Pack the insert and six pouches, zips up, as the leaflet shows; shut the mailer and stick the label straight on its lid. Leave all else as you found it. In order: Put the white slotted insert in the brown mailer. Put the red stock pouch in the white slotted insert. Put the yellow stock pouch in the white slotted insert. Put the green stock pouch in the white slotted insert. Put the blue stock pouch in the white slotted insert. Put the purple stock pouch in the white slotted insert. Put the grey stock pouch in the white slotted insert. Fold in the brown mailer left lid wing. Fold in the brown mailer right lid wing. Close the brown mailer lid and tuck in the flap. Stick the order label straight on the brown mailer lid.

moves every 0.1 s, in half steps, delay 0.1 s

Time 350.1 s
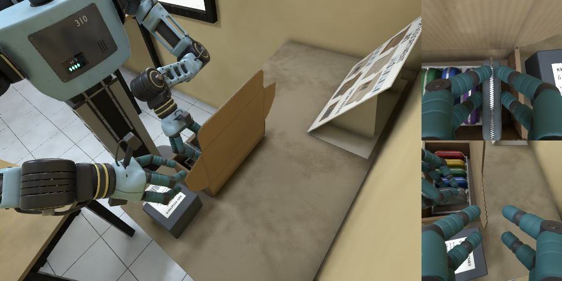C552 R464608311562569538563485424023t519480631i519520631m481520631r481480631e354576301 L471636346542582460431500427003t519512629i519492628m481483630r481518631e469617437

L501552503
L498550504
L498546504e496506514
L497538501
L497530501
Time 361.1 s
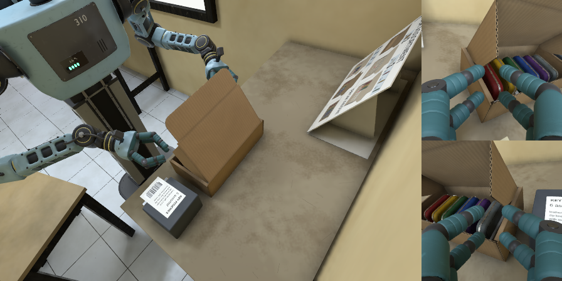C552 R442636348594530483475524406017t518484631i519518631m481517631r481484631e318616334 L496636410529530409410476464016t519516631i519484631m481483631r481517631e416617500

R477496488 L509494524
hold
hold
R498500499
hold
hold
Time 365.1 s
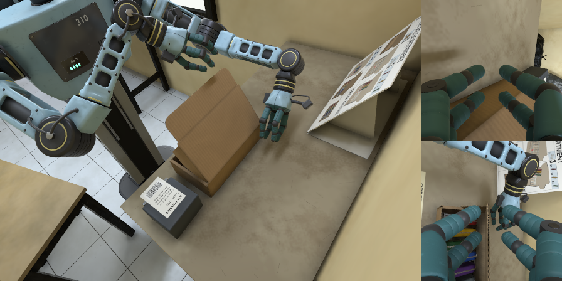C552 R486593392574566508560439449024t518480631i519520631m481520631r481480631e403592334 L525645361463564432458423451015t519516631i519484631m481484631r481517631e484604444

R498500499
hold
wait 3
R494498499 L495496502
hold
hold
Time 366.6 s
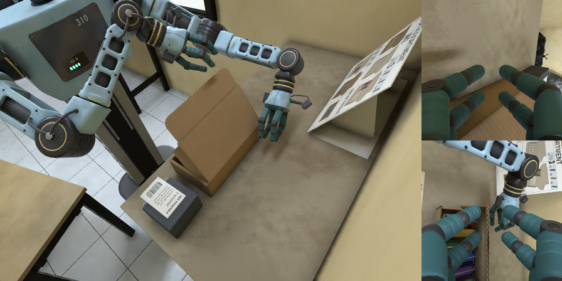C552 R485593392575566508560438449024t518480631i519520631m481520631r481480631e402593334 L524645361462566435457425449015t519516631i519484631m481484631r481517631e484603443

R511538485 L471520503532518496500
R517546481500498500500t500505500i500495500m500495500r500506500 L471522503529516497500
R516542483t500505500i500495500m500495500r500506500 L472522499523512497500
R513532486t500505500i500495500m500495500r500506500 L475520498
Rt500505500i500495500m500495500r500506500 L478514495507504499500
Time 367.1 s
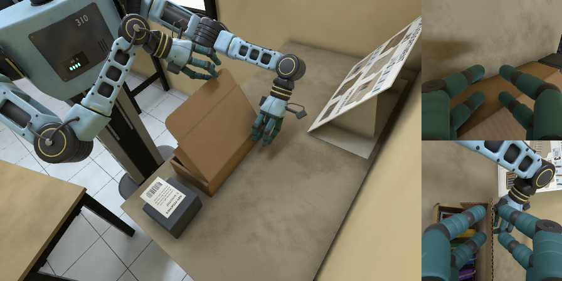C552 R488601389575566509560438449010t518487631i519514631m481514631r481487631e399596333 L518650362457578454450437440015t519516631i519484631m481484631r481517631e484600438

Rt500505500i500495500m500495500r500506500 L484510497
Rt500505500i500495500m500495500r500506500
R498500499499500497500t500505500i500495500m500495500 L494502499
R496502500496500494500t500503499i500495498m500495498r500506498
R495506502491500490500t500511494i500482490m500482490r500519489
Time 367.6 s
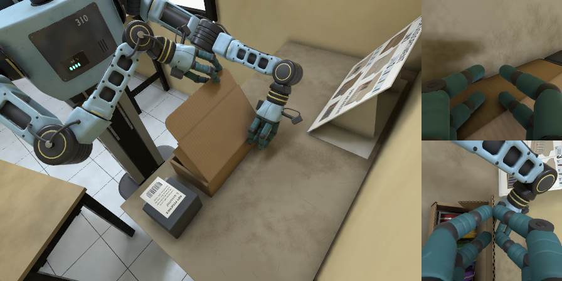C552 R489603388575565508560437450000t518494632i519508632m481509632r481493632e399597333 L516652361457579456449438440015t519516631i519484631m481484631r481517631e484601438

R489512506484500482500t500506496i500490494m500489494r500512493
R485518509479500473500t500501499i500497498m500496498r500505497
R483524510473500467500t500500499e482516490
R483528510470500463500i500497499e482518492
R485534509468502462500r500505498e481520494
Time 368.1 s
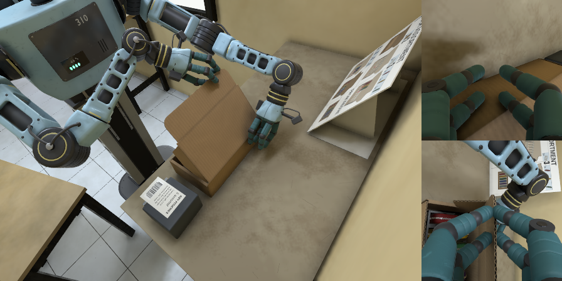C552 R487605390585553500548422460000t518494630i519508631m481509631r481494631e396599331 L516652361457579456449438440015t519516631i519484631m481484631r481517631e484601438

R488540508468500462500e479524498
R492548503468500462500t500506498i500488495m500487495r500511495e480526502 L498500499
R496556500470500463500t500511495i500481490m500480490r500518490e479528504
R499562497474502469500t500503498i500488494m500487493r500510494e482528507 Lm500501500
R502566494479502478500t500490501i500503499m500502498r500494500e485526509
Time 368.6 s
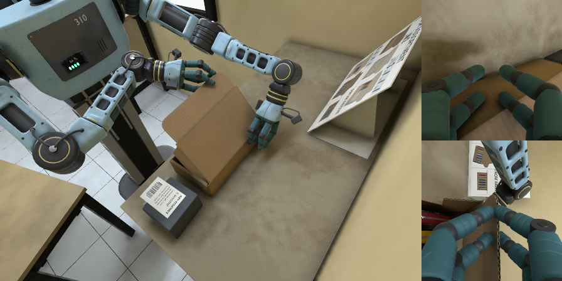C552 R484611392596526492523405479000t518497629i519508630m481510631r481496630e392605332 L516652361457579455449438440015t519516631i519484631m481483631r481516631e484600437

R502564494488502488500t500481502i500514501m500511500r500482502e489522510
R499556497495502496500t500483502i500518503m500511500r500479503e490518509 Lr500500499
R493548501501502503500i500518503m500507500r500486502 Lm500501500r500499499
R492546503504502506500i500513502m500501499
R495544502507500509500t500499500i500511501m500495499r500498500
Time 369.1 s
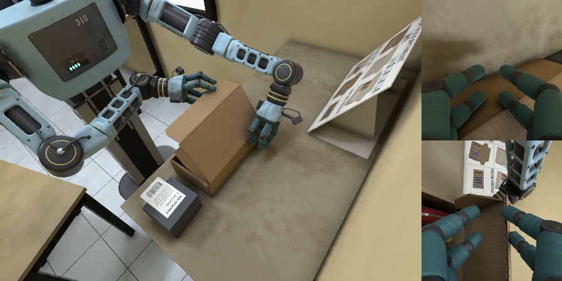C552 R484622392598518490516402486028t518477631i519521631m481532632r481478632e390609333 L516652361457579456449438440015t519516631i519484631m481484631r481516631e484601437

R497542501509500510500m500490499
R498540499510500513500i500501500m500488498
R501536498512500514500i500495500m500487498 Lr500499500
R504532495513500516500i500494500m500487498
R505528493514500517500m500488499e502496496
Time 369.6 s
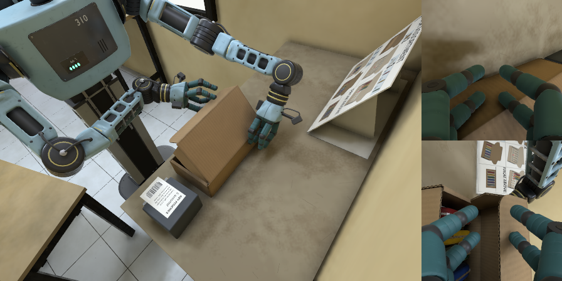C552 R483630393597524491522404481035t518477631i519528631m481529631r481477631e388611334 L516652361457579456449438440015t519516631i519484631m481484631r481516631e484601437

R508522491514500517500m500488499
R511516490513500516500m500489499
R510510491512500514500
R508506492510500511500t500495500i500505500m500499499r500494500
R502494496512500514500t500489500i500511500m500510501r500489500
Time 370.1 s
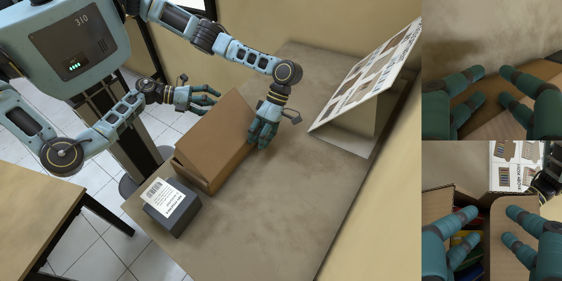C552 R485634392593536493533410473031t518477631i519524631m481517630r481477631e389610334 L516652361457579456449438440015t519516631i519484631m481484631r481516631e484601437

R496484500514502517500i500510500m500514501
R489468506520502524500m500515501 Lr500499500
R483454510524500530500m500512500
R482442512529500534500m500509500e520470489 Lr500499500
R483434510532500538500m500506500
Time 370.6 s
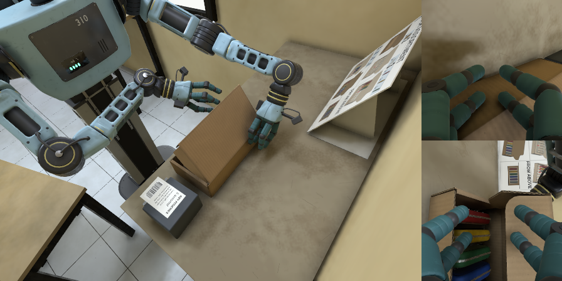C552 R483629393587550498545420461051t518466631i519534631m481534631r481467631e391607332 L516652361457579456449438440015t519516631i519484631m481484631r481516631e484601437

R487428510532500538500
R491424507532498538500
R494418504529498534500m500500501
R498410499526498531500m500498501 Lm500499500
R508406492521498527500m500496501e537452505 Lr500501500
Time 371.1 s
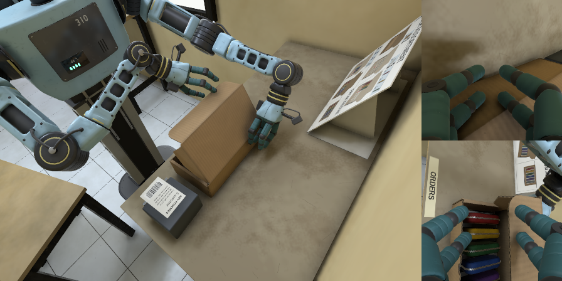C552 R481615395571569512563444446052t518466631i519534631m481538631r481466631e396600332 L516652361457579456449438440015t519516631i519484631m481485631r481515631e484601438

R515408485517498522500m500496500
R528422475513500516500
R538440466512500514500
R539462465
R535480469507500505500
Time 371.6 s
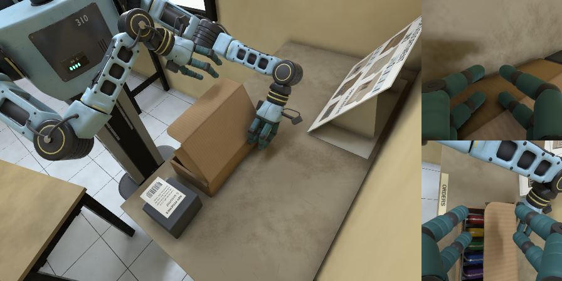C552 R486599390560577520570460441052t518466631i519534631m481535631r481466631e403591334 L516652361457579456449439440015t519516631i519484631m481484631r481516631e484601438

R521492481
R509496489
hold
hold
hold
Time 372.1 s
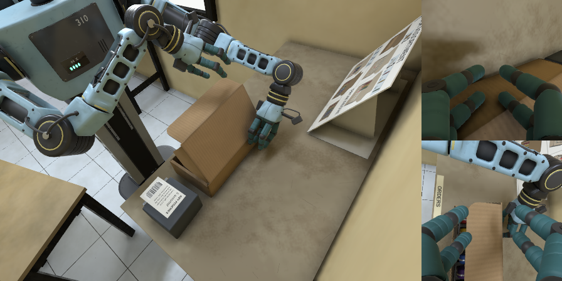C552 R490597387559577522571463440052t518466631i519534631m481534631r481466631e404590334 L516652361457579456449438440015t519516631i519484631m481484631r481516631e484601438

R500504496
R505508489
R509514478
R514518471
R512524472
R508528477
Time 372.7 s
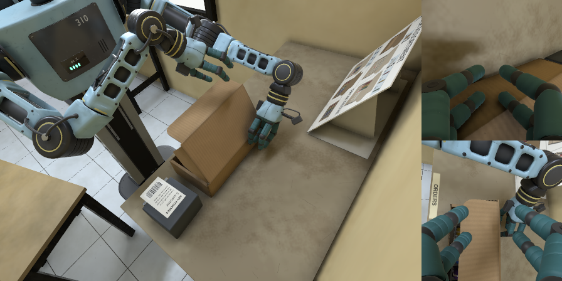C552 R492599384559577522571463440052t518466631i519534631m481534631r481466631e403591333 L516652361457579456449438440015t519516631i519484631m481484631r481516631e484601438

R500530489499500502500
R492530499501500503500
R486528507
R484528511503500503500
R484530511503500503500
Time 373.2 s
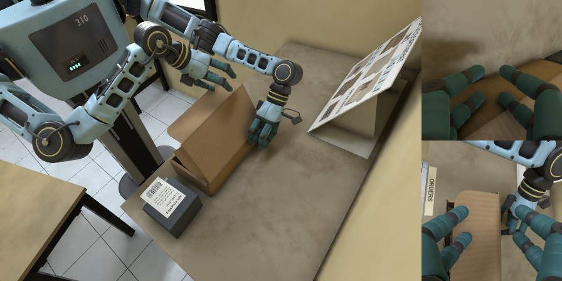C552 R492606382558578523572464440052t518466631i519534631m481534631r481468631e400594333 L516652361457579456449438440015t519516631i519484631m481484631r481516631e484601438

R484530511503500503500r500498500
R482530512503500503500r500497500
R482530512503500503500
R484530513503500503500r500497500
R484530511
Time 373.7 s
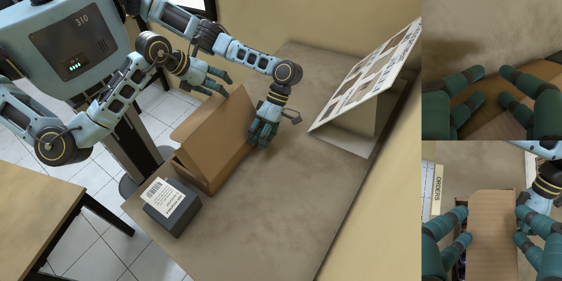C552 R489612384556579524572467439052t518466631i519534631m481535631r481467631e398598333 L516652361457579456449438440015t519516631i519484631m481484631r481516631e484601438

R485532509r500498500
R491534507
R495534502500500500500m500503501
R498534499499500497500m500507502
R500536496497500497500m500511503r500503500e489510495 Lm500501500
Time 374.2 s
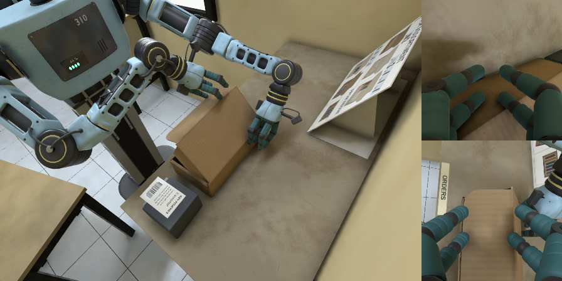C552 R486617387557579524572466440052t518466631i519534631m481525629r481461631e396601333 L516652361457579456449438440015t519516631i519484631m481483631r481516631e484601437

R500538496497502497500m500514504r500506500
R502538494497502497500m500518504r500508500
R503540493497502497500m500521504r500511499
R507540490497500497500m500525504r500513499
R507542488497500497500m500528505r500515499
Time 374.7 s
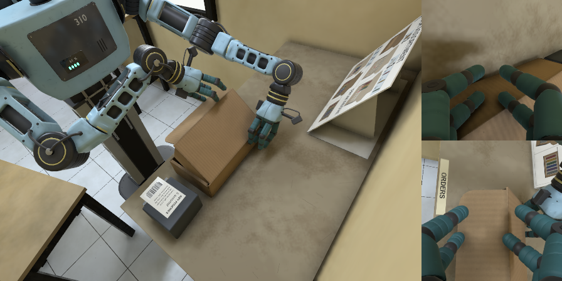C552 R485620389560577522571462441052t518466631i519534631m481521628r481457631e395602333 L516652361457579455449438440015t519516631i519484631m481483631r481516631e484600436

R511542485m500532505r500518499
R501498498m500536504r500520498 L501500498500500500500m500502499
Rm500540504r500523498
Rm500541502r500524497
Rm500535499r500517497 L497500503
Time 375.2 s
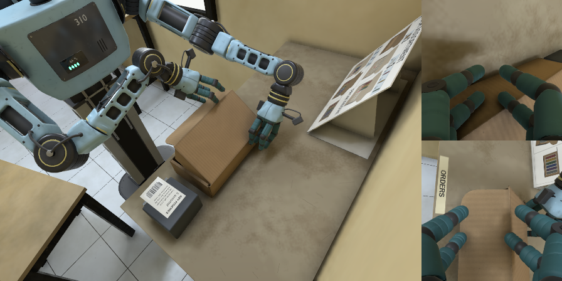C552 R484621389562576520570459441052t518466631i519534631m481527630r481464631e394603333 L517652360457578456448438441015t519516631i519484631m481484631r481516631e484599435

Rr500511498 Lm500502500
Rr500504500 Lr500501501
Rm500517499r500498501
Rm500510500r500494502
Rm500499502r500489502 Lr500501500
